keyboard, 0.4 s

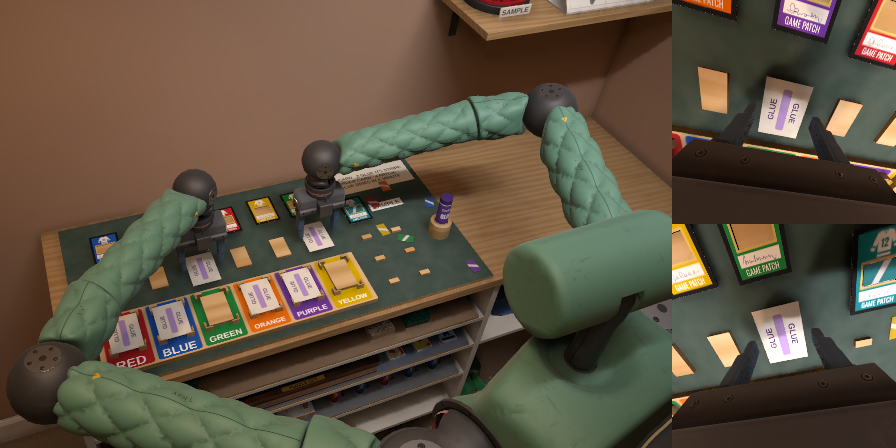R 34 1120 1140, 0 100 0, 92 0 39, 74. L -221 1119 1018, 0 100 0, 92 0 39, 74. Base. Camera 1163, 5 69 72, 100 -7 0

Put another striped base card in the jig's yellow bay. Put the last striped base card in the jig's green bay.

R> a1 f1
